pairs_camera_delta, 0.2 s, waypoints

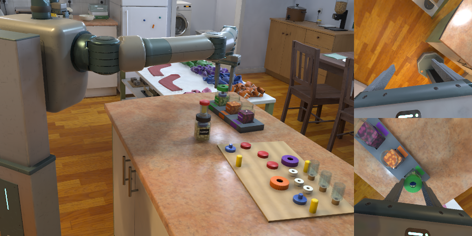R 226 -151 1824, -6 92 38, -88 -23 42, 60. L -580 -379 1768, -5 92 38, 91 20 -36, 128. Base. Camera 668, 5 -92 -39

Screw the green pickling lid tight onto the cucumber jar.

R: position x=+0 y=+5 z=+2 rotation rx=-0.4 ry=+10.9 rz=+3.8 grip=-10 | L: position x=+0 y=+0 z=+0 | base forward=+0 left=+0 turn_left=+0.0
